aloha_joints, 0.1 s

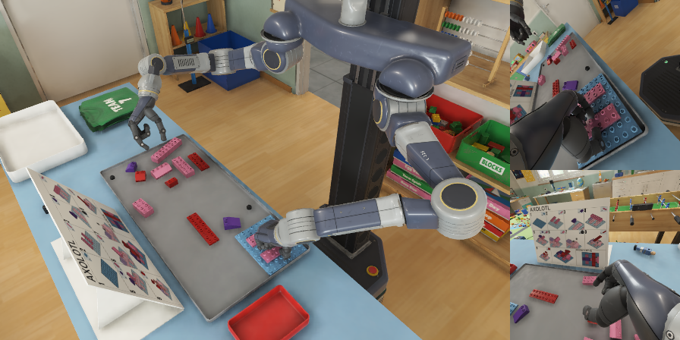R joints 77 69 -71 89 98 -67 22, 509 -299 950, -4 68 -73, 99 -5 -9, 26, tips 15 19 124, 15 75 125, 6 44 74, -10 40 66, -21 39 60. L joints 54 83 -108 95 113 -53 -65, 416 149 790, 1 4 -100, 4 100 4, 9, tips 17 -30 105, 18 -63 105, 6 -45 62, -10 -43 56, -22 -42 51. Torso joints 500. Base. Camera 831 625 1649, -45 -60 -67, -78 63 -4
[0.951, 1.441, -1.891, 1.653, 1.979, -0.921, -1.141, 0.09, 0.017, -0.030, 0.105, 0.018, -0.063, 0.105, 0.006, -0.045, 0.062, -0.010, -0.043, 0.056, -0.022, -0.042, 0.051, 1.352, 1.200, -1.241, 1.548, 1.716, -1.170, 0.385, 0.27, 0.015, 0.019, 0.124, 0.015, 0.075, 0.125, 0.006, 0.044, 0.074, -0.010, 0.040, 0.066, -0.021, 0.039, 0.060, 0.500, 0.000, 0.000, 0.000]

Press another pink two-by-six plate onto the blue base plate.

[0.975, 1.418, -1.875, 1.650, 1.993, -0.935, -1.174, 0.00, 0.018, -0.041, 0.102, 0.019, -0.052, 0.103, 0.006, -0.045, 0.062, -0.010, -0.043, 0.056, -0.021, -0.041, 0.051, 1.352, 1.203, -1.239, 1.549, 1.717, -1.171, 0.387, 0.27, 0.015, 0.019, 0.124, 0.015, 0.075, 0.125, 0.006, 0.044, 0.074, -0.010, 0.040, 0.066, -0.021, 0.039, 0.060, 0.498, 0.000, 0.000, 0.000]
